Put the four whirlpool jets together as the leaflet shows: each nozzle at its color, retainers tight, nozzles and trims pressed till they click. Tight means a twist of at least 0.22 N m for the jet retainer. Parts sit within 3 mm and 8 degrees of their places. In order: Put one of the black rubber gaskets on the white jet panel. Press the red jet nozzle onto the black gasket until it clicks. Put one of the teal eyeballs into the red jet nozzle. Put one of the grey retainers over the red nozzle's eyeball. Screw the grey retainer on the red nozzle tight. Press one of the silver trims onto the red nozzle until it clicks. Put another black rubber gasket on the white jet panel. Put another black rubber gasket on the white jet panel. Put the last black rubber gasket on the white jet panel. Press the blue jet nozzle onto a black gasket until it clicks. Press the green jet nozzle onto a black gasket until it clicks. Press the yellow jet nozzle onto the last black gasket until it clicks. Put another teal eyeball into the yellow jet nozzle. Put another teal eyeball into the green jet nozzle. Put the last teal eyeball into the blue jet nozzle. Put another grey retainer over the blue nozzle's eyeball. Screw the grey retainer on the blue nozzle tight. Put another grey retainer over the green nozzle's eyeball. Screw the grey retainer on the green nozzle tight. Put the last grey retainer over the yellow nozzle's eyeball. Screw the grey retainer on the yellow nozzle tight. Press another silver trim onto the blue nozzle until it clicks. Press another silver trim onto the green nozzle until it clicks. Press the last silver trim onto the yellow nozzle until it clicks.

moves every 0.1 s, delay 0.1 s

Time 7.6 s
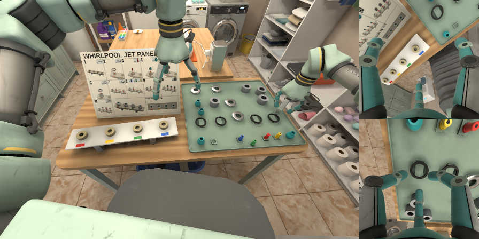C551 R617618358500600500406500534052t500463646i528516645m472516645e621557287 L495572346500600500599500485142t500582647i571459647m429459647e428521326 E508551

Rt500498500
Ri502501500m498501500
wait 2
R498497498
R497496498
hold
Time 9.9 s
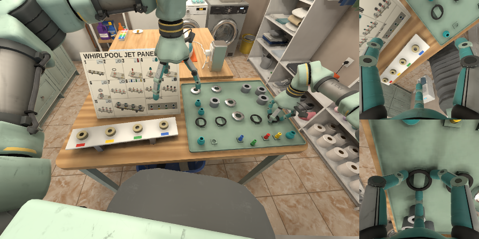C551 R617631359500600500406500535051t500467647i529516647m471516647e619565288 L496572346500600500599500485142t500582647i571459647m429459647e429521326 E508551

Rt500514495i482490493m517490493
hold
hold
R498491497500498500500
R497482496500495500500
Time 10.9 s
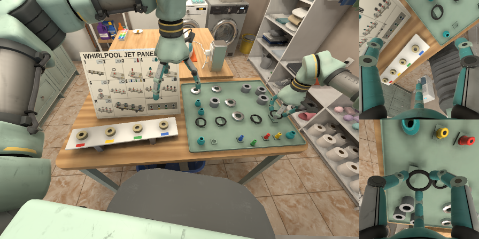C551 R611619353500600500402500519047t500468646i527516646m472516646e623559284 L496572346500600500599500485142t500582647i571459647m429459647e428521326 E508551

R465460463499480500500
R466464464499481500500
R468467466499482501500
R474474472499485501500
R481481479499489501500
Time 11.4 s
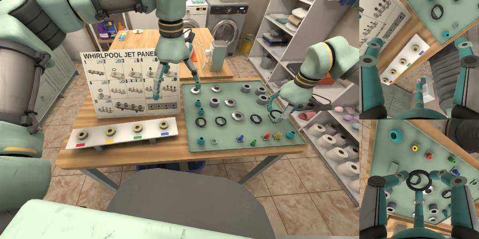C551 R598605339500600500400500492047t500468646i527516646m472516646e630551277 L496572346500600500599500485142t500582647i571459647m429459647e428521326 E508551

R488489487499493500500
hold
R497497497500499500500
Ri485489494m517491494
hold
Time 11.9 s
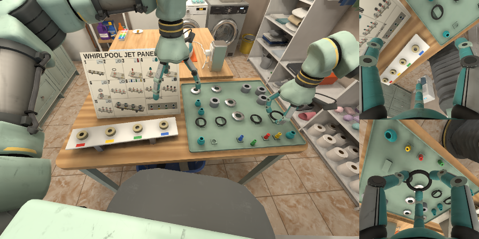C551 R594601335500600500401500484047t500468646i527516646m472516646e631548275 L496572346500600500599500485142t500582647i571459647m429459647e429521326 E508551

hold
B500500502
B499502509
B497503518
B496505528
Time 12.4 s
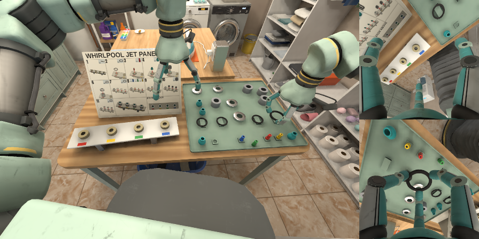C551 R594601335500600500401500485047t500468646i528515646m473516646e630548274 L495572346499600500599500485142t500582647i571459647m429459647e429521326 E508551

B494507537
Ri484491494 B493508545
B492509553
B491511561
B489512567
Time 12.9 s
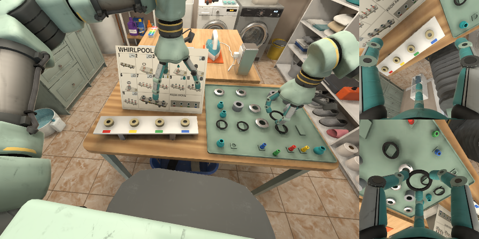C551 R594601335500600500401500484047t500468646i527516646m473516646e632548272 L495572346500600500599500485142t500582647i571459647m429459647e431521328 E508551

B489512572
B488513576
B487514579
B487514581
B487514582
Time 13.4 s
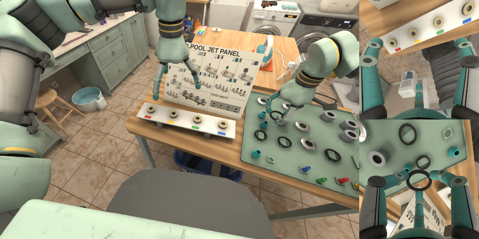C551 R594601335500600500401500485047t500468646i527516646m473516646e633548271 L495572346500600500599500485142t500582647i571459647m429459647e432521328 E508551

B487514582
B488514580
B488513577
B488513573
B489512568
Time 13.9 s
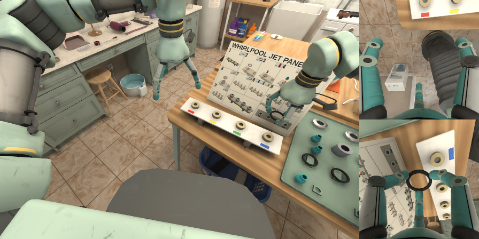C551 R595601335500600500401500485047t500468646i527516646m473516646e631548275 L496572346500600500599500485142t500582647i571459647m429459647e429521325 E508551

B491511562
B492509556
B493508548
B494507539
B495506530
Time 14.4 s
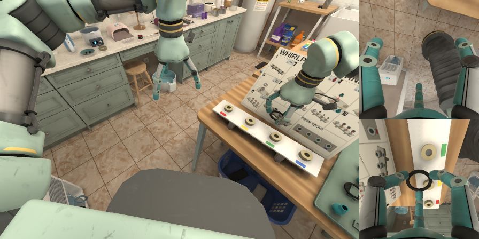C551 R595601335500600500401500485047t500468646i527516646m473516646e632548273 L496572346500600500599500485142t500582647i571459647m429459647e431521327 E508551

Rm516490494 B497504521
B498502511
hold
hold
hold
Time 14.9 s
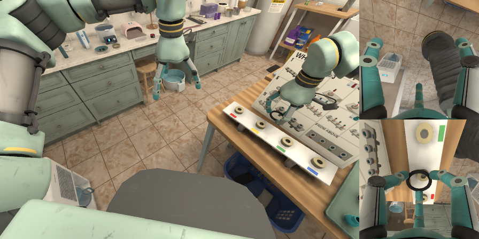C551 R595601335500600500401500485047t500468646i527516646m473516646e631548275 L496572346500600500599500485142t500582647i571459647m429459647e429521326 E508551

hold
hold
hold
E493499
E473498
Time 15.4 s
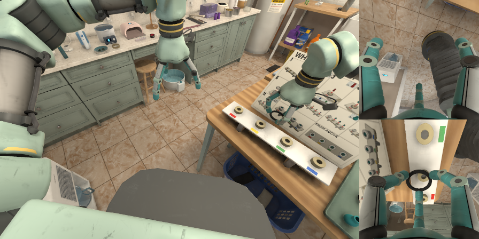C551 R594601335500600500401500484047t500468646i527516646m473516646e631548275 L495572346500600500599500485142t500582647i571459647m429459647e428521326 E508551

E442495
E409492
E380490
E360488
E352487
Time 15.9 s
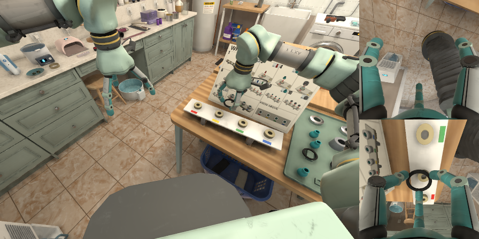C549 R545602363500600500415500447047t500468646i527516646m473516646e602549322 L450572334500600500597500525142t500582647i571459647m429459647e396522289 E485549

E356488
E372489
E398491
E433494
hold
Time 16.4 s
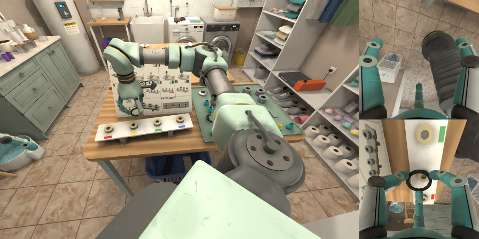C546 R445603359500600500472500404047t500468646i527516646m473516646e515550366 L393574273500600500556500583142t500582647i571459647m429459647e383523204 E444545

hold
hold
hold
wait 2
R499499498
R493500495
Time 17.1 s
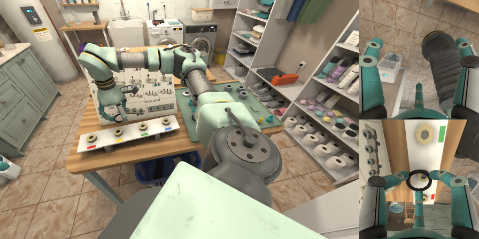C545 R438603356500600500477500403047t500468646i527516646m473516646e508551366 L391574268500600500551500586142t500582647i571459647m429459647e384523198 E441545

R485502492m515489494
R472505486
R461508481
R452513477
R448516475
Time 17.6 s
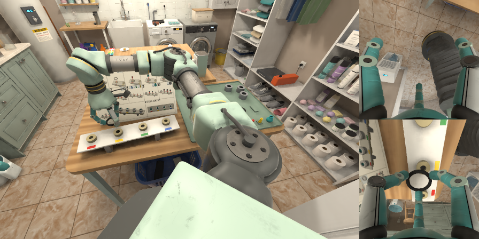C545 R429606351500600500477500403047t500468646i527516646m472515646e500551364 L391574268500600500551500586142t500582647i571459647m429459647e384523198 E441545

R450519476
R454519478
R464516482
R474512487
R486507492
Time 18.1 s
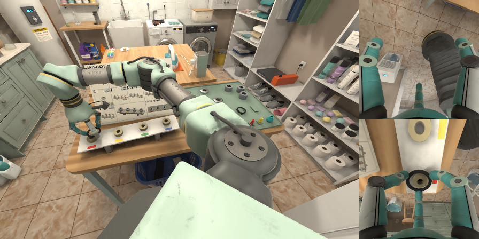C545 R410613343501600500477500403047t500468646i527516646m472515646e481556356 L391574268500600500551500586142t500582647i571459647m429459647e384523198 E441545

hold
Ri485490494m516491494
hold
hold
hold
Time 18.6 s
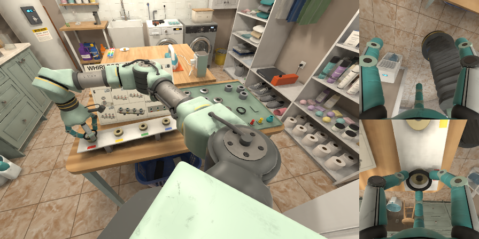C545 R407615342500600500477500403047t500468646i527516646m473516646e477557354 L391574268500600500551500586142t500582647i571459647m429459647e384523198 E441545

hold
hold
R501499500
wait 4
R500500498
R499502497
R498504496
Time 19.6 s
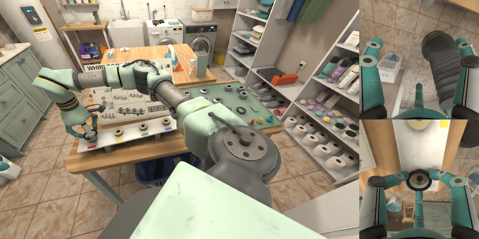C545 R407615342500600500477500403047t500468646i527516646m473516646e477557354 L391574268500600500551500586142t500582647i571459647m429459647e384523198 E441545

R498505496
R499506497
R500506498
R501506499
R501506499
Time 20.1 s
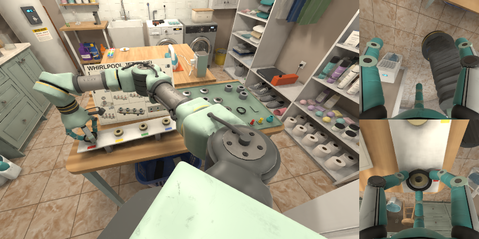C545 R406618341500600500477500403047t500468646i527516646m473516646e476559353 L391574268500600500551500586142t500582647i571459647m429459647e384523198 E441545

R501506499t500508498i491493497m510494497
R501505499t500501500i498499500m502499500
Rt500499500i501501500m499501500
Rt500498500i502501500m498501500
Rt500497500i503502500m497502500
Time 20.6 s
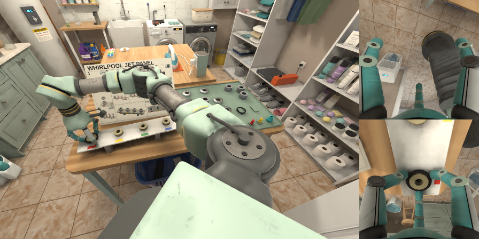C545 R406620341500600500477500403052t500466647i529517647m471517647e476560353 L391574268500600500551500586142t500582647i571459647m429459647e384523198 E441545

R501499499t500494500i505503500m495503500
Rt500495500i506504500m495503500
Ri506503500
Rt500503500i499500500m502499500
R501491499t500512500i490494500m510494500
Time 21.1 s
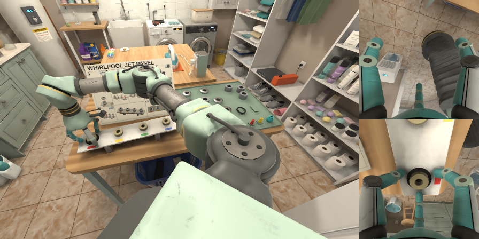C545 R406620342500600500477500403063t500460647i535520647m466519647e476561353 L391574268500600500551500586142t500582647i571459647m429459647e384523198 E441545

R503482500t500512500
R514474502t500512500i490494500m511494500
R531472504t500502499i498499499m503499499
R548477507t500506498i492496497m508496497
R561484510t500503500i496498500m503498500
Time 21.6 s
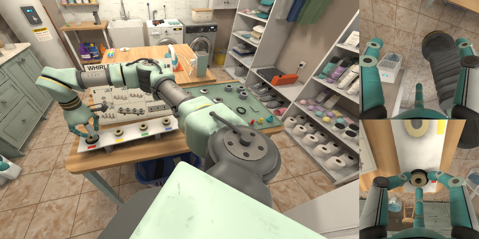C545 R412613343500600500477500403037t500474646i524514646m478513646e480557356 L391574268500600500551500586142t500582647i571459647m429459647e385523198 E441545

R567491512i498499501
R570494512t500499501m498501501
R570496511t500505499i494497498m506497498
R570496511t500501500i499499500m501500500
R570496511t500503499i496498499m504498499
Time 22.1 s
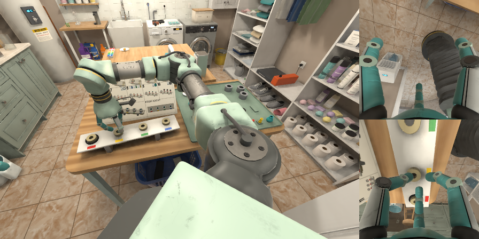C545 R438610347499600500477500403026t500479646i518511646m483510645e504555365 L391574268500600500551500586142t500582647i571459647m429459647e384523198 E441545

R571497511t500498500i502501501m498501501
R571497511t500498501m498501501
R571498511t500498501i502501501
R570498511
R570498511
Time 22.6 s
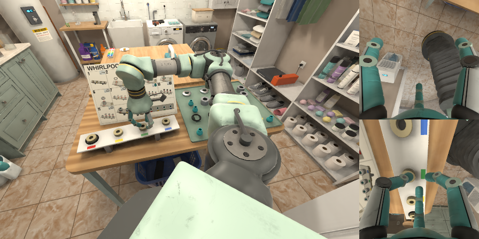C545 R467609352499600500477500403028t500478647i519511646m481511646e533554367 L391574268500600500551500586142t500582647i571459647m429459647e384523198 E441545

R570498511
R570498511
R570499511
R570500511
R569501511
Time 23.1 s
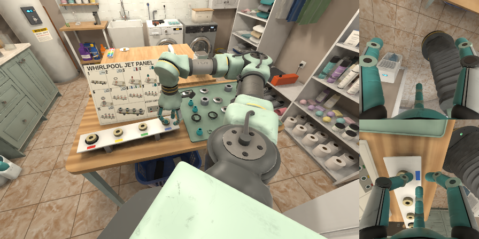C545 R495609358500600500477500403029t500478647i519511647m481511646e563553359 L391574268500600500551500586142t500582647i571459647m429459647e384523198 E441545

R570502511
R570503511e555495457
R570504511e552496454
R569504511e547496453
R570505511e540494454
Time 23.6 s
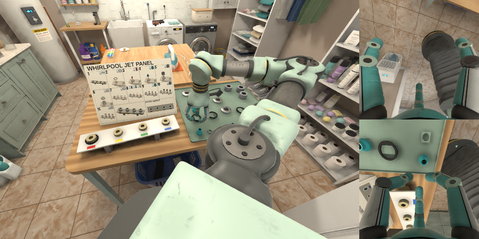C545 R523611363500600500477500403029t500478647i519511647m481511646e588550342 L391574268500600500551500586142t500582647i571459647m429459647e383523198 E441545

R570505511e536492454
R570505511e531493456
R570506511
R570506511
R570506511
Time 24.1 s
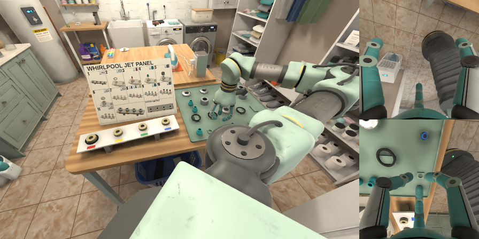C545 R551614368500600500477499403029t500478647i519511647m481511646e603548323 L390574268500600500551500586142t500582647i571459647m429459647e383524199 E441545

R570506511
R570506511e511499476
R570507511
R567507510
R564507510
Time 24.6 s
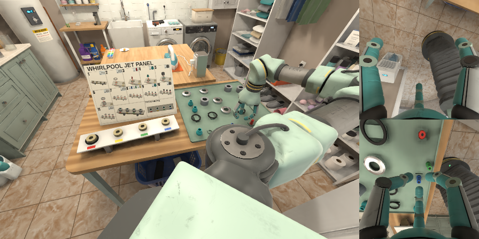C545 R579618373499600499477499403029t500478647i519511647m481511646e609546311 L390574268500600500551500586142t500582647i571459647m429459647e383524199 E441545

R554506508
R541504506501499499500
R525502503
R513500501
hold
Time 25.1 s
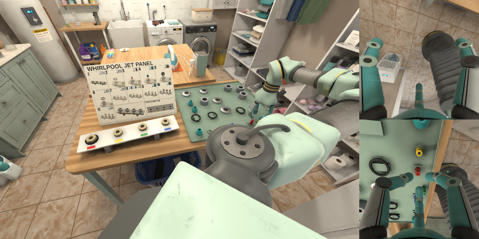C545 R597620376500600500478500403029t500478647i519511647m481511646e610546308 L390574268500600500551500586142t500582647i571459647m429459647e383524199 E441545

hold
hold
R498504499
R495510500
R495515500e499512504
R496517500e499516505
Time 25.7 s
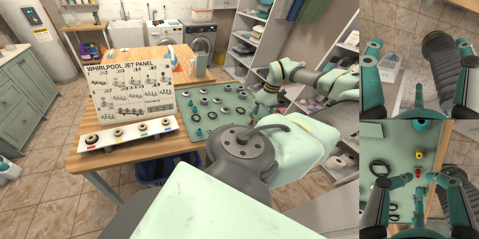C545 R598622376500600500478500403029t500478647i519511647m481511646e610547308 L390574268500600500551500586142t500582647i571459647m429459647e383524199 E441545

R499517500e499514504
R499515499t500504500i497498500m503498500
R500511499t500505500i496497500m504497500
R500507498t500505500i496497500
R501504498t500505500i495497500m504497500
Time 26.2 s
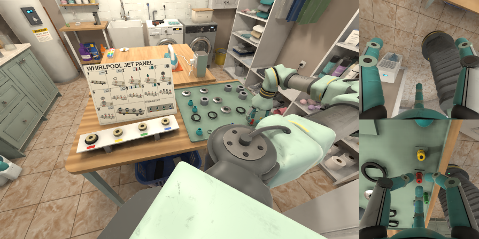C545 R596628377500600500478500403023t500481647i517510647m483510647e610551309 L390574268500600500551500586142t500582647i571459647m429459647e383523199 E441545

R501502498t500505500i495498500m504498500
R501501499t500505500i495498500m504498500
Rt500505500i495497500m505498500
Rt500505500i495497500m505497500
Rt500504498i495497497m505497497
